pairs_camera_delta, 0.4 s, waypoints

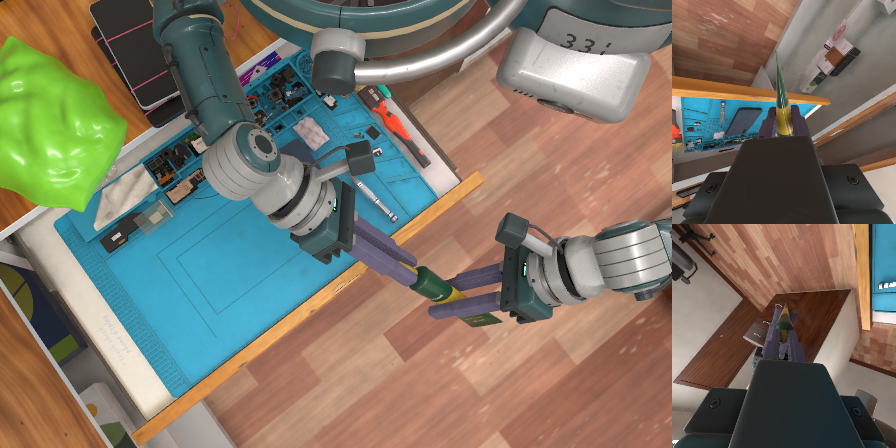R 77 49 713, 72 47 51, 6 -77 63, 11. L 126 90 760, -66 26 70, -21 84 -51, 20. Camera 886, 1 -20 -98

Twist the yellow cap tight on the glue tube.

R: position x=+0 y=+0 z=+0 rotation rx=+0.0 ry=+0.1 rz=+0.5 grip=+16 | L: position x=+0 y=+0 z=+0 rotation rx=-0.2 ry=-0.1 rz=+0.1 grip=-7
